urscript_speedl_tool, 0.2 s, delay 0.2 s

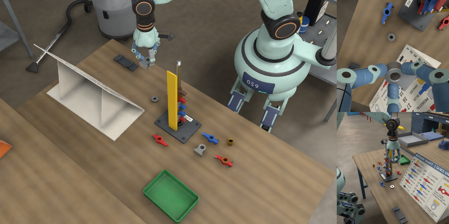R -95 911 929, 1 100 0, -64 0 -77, 25, tips 0 -18 145, 19 11 146, -19 12 146. Base. Camera 1171, -2 80 60, 100 2 0

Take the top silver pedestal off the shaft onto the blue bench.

speedl(in_tool([-0.099, -0.018, 0.211, 0.00, 0.00, 0.00]), a=5)
rq_move(237)
set_thumb([0.000, -0.002, 0.005])
set_index([0.000, 0.000, 0.000])
set_middle([0.000, 0.000, 0.000])
set_base([0.000, 0.000, 0.00])
